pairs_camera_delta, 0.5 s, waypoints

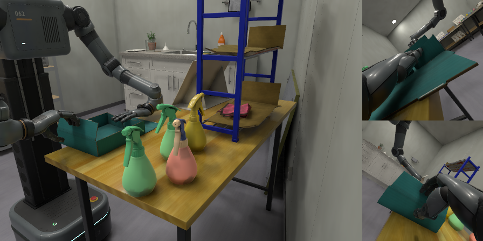R -406 35 897, 37 48 80, 41 -85 32, 50, tips 17 13 124, 26 78 125, 6 80 124, -16 81 121. L -245 49 1163, -31 93 -21, 42 33 84, 29, tips 59 -103 74, 33 -144 96, 6 -153 102, -22 -144 98. Base. Camera 413, -1 -94 -34

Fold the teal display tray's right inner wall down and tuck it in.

R: position x=+13 y=+9 z=+23 rotation rx=-6.6 ry=-1.9 rz=+4.2 grip=+4 thumb thumb_x=+0 thumb_y=-1 thumb_z=+0 index index_x=+0 index_y=+6 index_z=+0 middle middle_x=+0 middle_y=+2 middle_z=+1 ring ring_x=+0 ring_y=+0 ring_z=+0 | L: position x=+0 y=+4 z=+2 rotation rx=+0.8 ry=-0.3 rz=-0.4 grip=-2 thumb thumb_x=-2 thumb_y=-1 thumb_z=-1 index index_x=-1 index_y=+4 index_z=+5 middle middle_x=+0 middle_y=+0 middle_z=+0 ring ring_x=+0 ring_y=+0 ring_z=+0 | base forward=+0 left=+0 turn_left=+0.0
